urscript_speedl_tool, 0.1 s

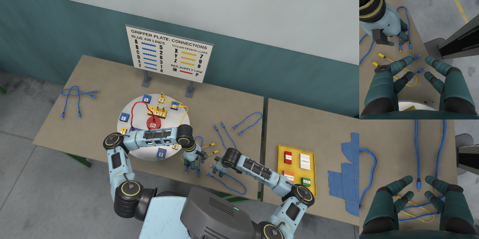R 292 1096 219, 0 100 -1, -51 -1 -86, 23, tips 19 -20 131, 19 20 131, -19 20 131, -19 -20 131. L 152 979 217, 35 88 -32, -61 -4 -79, 23, tips 19 19 131, 19 -20 131, -19 -20 131, -19 19 131. Base. Camera 1939, 6 91 41, 100 -7 0

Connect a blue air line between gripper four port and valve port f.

speedl(in_tool([0.000, 0.000, 0.000, 0.00, 0.00, 0.00]), a=5) # right
rq_move(202) # right
set_thumb([0.000, 0.000, 0.000]) # right
set_index([0.000, 0.000, 0.000]) # right
set_middle([0.000, 0.000, 0.000]) # right
set_ring([0.000, 0.000, 0.000]) # right
speedl(in_tool([-0.001, 0.011, 0.011, 0.02, -0.02, 0.09]), a=5) # left
rq_move(203) # left
set_thumb([0.000, 0.000, 0.000]) # left
set_index([0.000, 0.000, 0.000]) # left
set_middle([0.000, 0.000, 0.000]) # left
set_ring([0.000, 0.000, 0.000]) # left
set_base([0.000, 0.000, 0.00])
